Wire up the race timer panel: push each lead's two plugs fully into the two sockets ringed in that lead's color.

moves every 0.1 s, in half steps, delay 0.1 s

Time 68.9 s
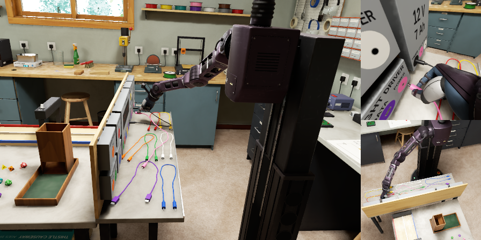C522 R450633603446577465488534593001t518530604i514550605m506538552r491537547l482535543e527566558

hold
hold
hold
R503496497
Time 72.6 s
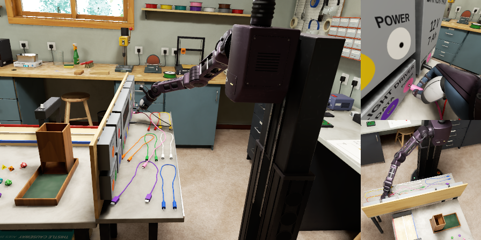C522 R446632603451582472475518595000t516531603i514550605m506538552r491537547l482535543e526567558

hold
R500500494t502520491i501478490
R505500494500494503500
R510498495500490503500
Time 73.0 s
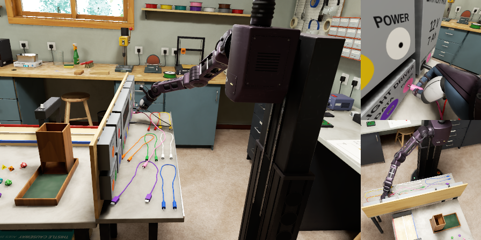C522 R446632603451582472475518595000t516532603i515550605m506538552r491537547l482535543e526567558

R508498499
R504498501500496500500t501513494i501485494
Rt500507498i500491497
R497498497
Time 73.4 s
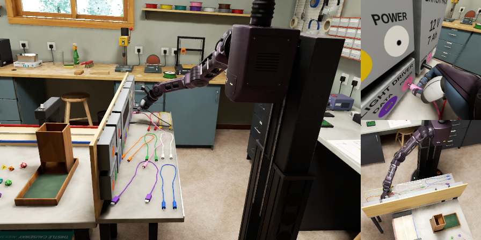C522 R447632603451582469471518594000t518532603i514550605m506538552r491537547l482535543e527567558

R496498496500502500500
R494496495500506500500
R494496495501508499500
R496498496501508499500t500510496i502490496
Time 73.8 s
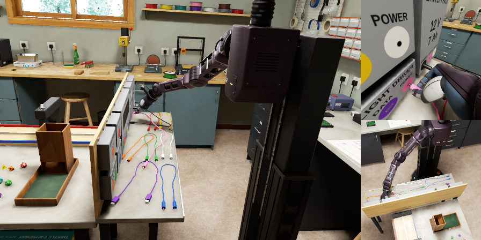C522 R447632603451582470472518594001t517531604i513550605m506538552r491537547l482535543e526567558

Rt500513495i502488495
R497498495t501515494i503486495
Rt501517493i503484494
Rt502519492i503481493
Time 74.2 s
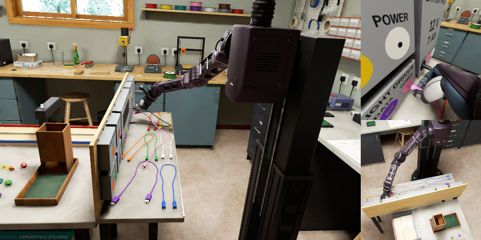C522 R446632603451582472475518595000t516531604i513550605m506538552r491537547l482535543e526567558

Rt502520491i503478490
hold
Rt502521491i501477489
R500498494500498500500
